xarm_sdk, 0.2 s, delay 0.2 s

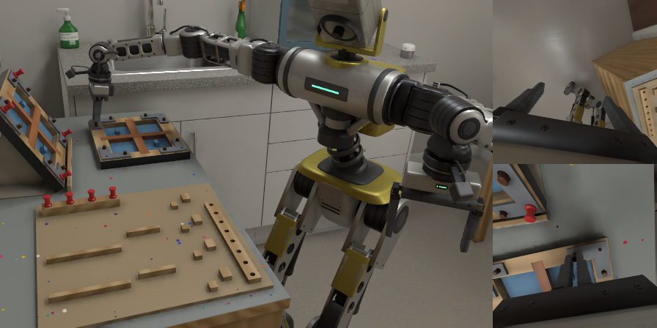R 258 -743 63, 12 -6 -99, -44 -90 0, 8. L 330 370 204, 0 0 -100, 42 -91 0, 110. Base. Camera 1069 597 671, -68 -58 -45, -67 74 6
right.set_servo_cartesian([258.0, -743.3, 63.2, -179.9, -7.9, -26.0])
right.set_gripper_position(65)
left.set_servo_cartesian([329.8, 369.5, 204.0, -179.9, 0.1, 25.0])
left.set_gripper_position(850)
base.move(0.0, 0.0, 0.0)

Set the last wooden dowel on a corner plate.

right.set_servo_cartesian([258.3, -742.7, 50.5, -179.9, -7.9, -26.0])
right.set_gripper_position(0)
left.set_servo_cartesian([329.5, 369.4, 203.9, -179.9, 0.1, 25.0])
base.move(-0.1, 0.0, 0.0)
